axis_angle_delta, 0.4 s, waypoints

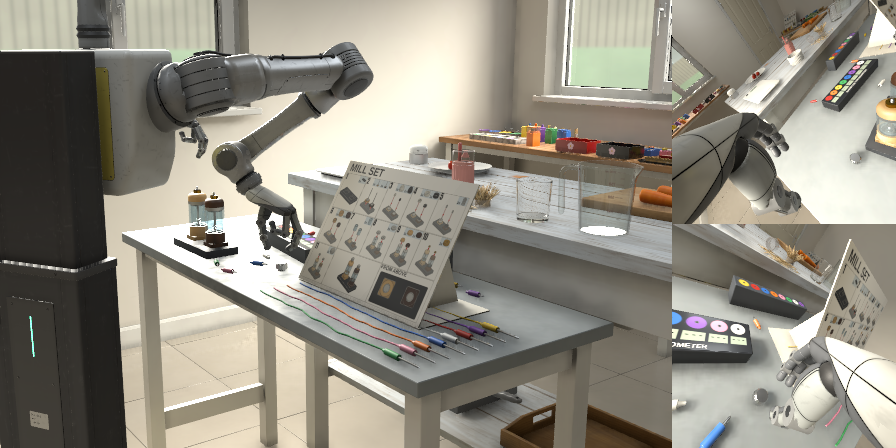R 376 -240 67, 0 1 -100, 20 -98 -1, 37, tips 14 24 134, 25 77 136, 7 77 135, -11 43 71. L 702 235 221, -3 -1 -100, -53 84 0, 61, tips 12 -12 134, 25 -89 135, 7 -89 135, -11 -44 71. Base. Camera -1281 -1116 529, 89 39 -22, 40 -92 0

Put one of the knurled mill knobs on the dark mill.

right position: 0.1 -0.4 -0.6; rotation: -0.07 -0.13 0.99 3.5; gripper: 3.7; thumb: 0.0 0.0 0.0; index: 0.0 0.0 0.0; middle: 0.0 0.0 0.0; ring: 0.0 -0.1 0.0
left position: 0.0 0.0 0.0; rotation: 1.00 -0.02 -0.05 0.1; thumb: 0.0 0.0 0.0; middle: 0.0 0.0 0.0; ring: 0.0 0.0 0.0
base: 0.0 0.0 0.0
